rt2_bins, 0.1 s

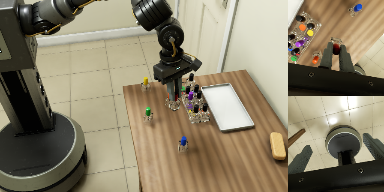R 501 1 184, 0 0 -100, 0 -100 0, 110. L 492 661 143, 18 8 -98, 41 -91 0, 15. Camera 1128 455 789, -70 12 -70, 18 98 -2

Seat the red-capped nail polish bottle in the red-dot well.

0 128 128 128 128 128 128 0 112 137 127 128 128 114 254
